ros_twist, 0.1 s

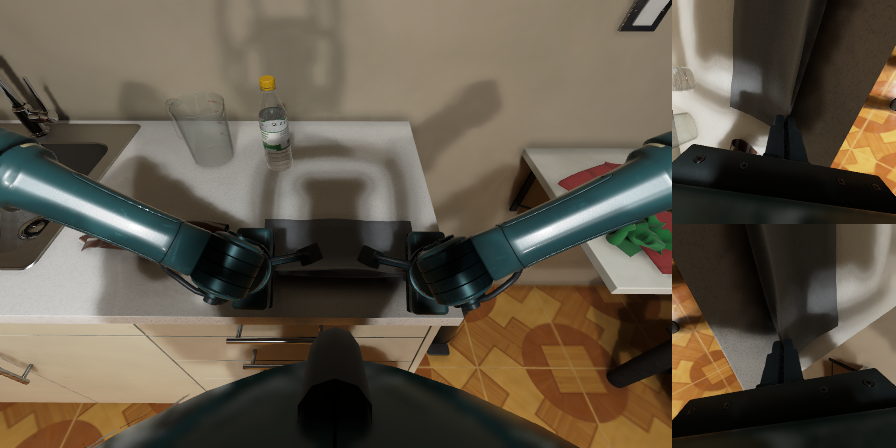R 410 -128 946, 53 -1 -84, 84 -1 53, 4. L 418 114 945, 54 -1 -84, -84 2 -54, 4. Base. Head 0 48. Camera 108 0 1408, 67 0 -74, 0 -100 0

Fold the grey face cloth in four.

right_twist: {linear: {x: -0.038, y: 0.003, z: -0.030}, angular: {x: 0.00, y: -0.15, z: 0.00}}
right_gripper: {position: 0.003}
left_twist: {linear: {x: -0.041, y: -0.002, z: -0.034}, angular: {x: -0.01, y: -0.15, z: 0.00}}
left_gripper: {position: 0.004}
cmd_vel: {linear: {x: 0.000, y: 0.000}, angular: {z: 0.00}}
head: {pan: 0.00, tilt: 0.00}
